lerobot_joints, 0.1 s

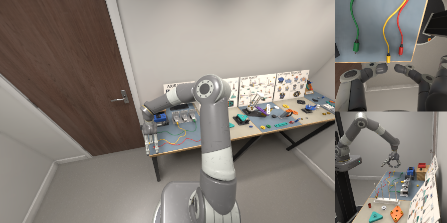R joints 5 45 47 107 -48 59 -151, 467 286 911, -15 3 -99, -97 -22 14, 15, tips 0 -21 157, 30 125 157, 0 18 160, -30 125 157. Torso joints 782. Camera 22 158 1653, 71 0 -71, 1 -100 0
{"j1.pos": 5.0, "j2.pos": 44.5, "j3.pos": 47.4, "j4.pos": 107.1, "j5.pos": -48.4, "j6.pos": 59.5, "j7.pos": -150.7, "grip.pos": 10, "thumb_x.pos": 0.0, "thumb_y.pos": -20.7, "thumb_z.pos": 157.5, "index_x.pos": 30.3, "index_y.pos": 124.6, "index_z.pos": 157.0, "middle_x.pos": 0.0, "middle_y.pos": 17.8, "middle_z.pos": 160.3, "ring_x.pos": -30.3, "ring_y.pos": 124.6, "ring_z.pos": 156.9, "t1.pos": 781.6}

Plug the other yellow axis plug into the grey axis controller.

{"j1.pos": 5.0, "j2.pos": 44.6, "j3.pos": 47.2, "j4.pos": 107.6, "j5.pos": -48.5, "j6.pos": 58.2, "j7.pos": -149.9, "grip.pos": 10, "thumb_x.pos": 0.0, "thumb_y.pos": -20.5, "thumb_z.pos": 157.6, "index_x.pos": 30.3, "index_y.pos": 124.8, "index_z.pos": 157.4, "middle_x.pos": 0.0, "middle_y.pos": 17.7, "middle_z.pos": 160.2, "ring_x.pos": -30.3, "ring_y.pos": 124.2, "ring_z.pos": 157.3, "t1.pos": 781.5}
